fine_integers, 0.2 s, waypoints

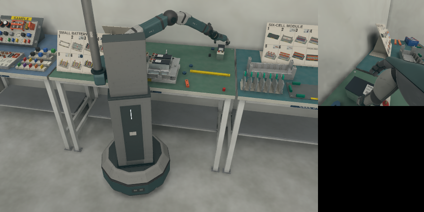R 402 -747 956, 58 -17 -80, -28 -96 0, 71, tips 15 4 125, 21 90 126, 4 90 126. Base. Camera -1547 -26 1947, 77 -9 -63, -12 -99 -1
40152,-74703,95568,28680,-4141,9555,7129,1482,355,12455,2092,8964,12563,385,9004,12556,0,0,0

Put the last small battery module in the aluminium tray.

40182,-74853,95005,28668,-4166,9524,7176,1486,351,12457,2090,8978,12562,425,9042,12556,-2,0,-2
